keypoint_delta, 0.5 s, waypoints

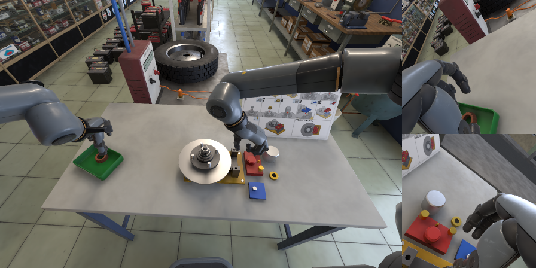R 158 461 340, -2 100 0, 99 2 -15, 42, tips 16 17 123, 26 76 124, 6 75 124, -13 40 66. L -320 443 350, 0 100 1, 29 1 -96, 29, tips 18 -16 108, 27 -78 109, 6 -44 75, -13 -40 66. Head -2 49. Camera 1480, 0 75 66, 100 0 0

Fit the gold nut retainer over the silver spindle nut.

R595542481523499448480499550t500500500i500500500m500500500r500500500 L500500500502499496499499504t500501500i500500500m500500500r500500500 E504498
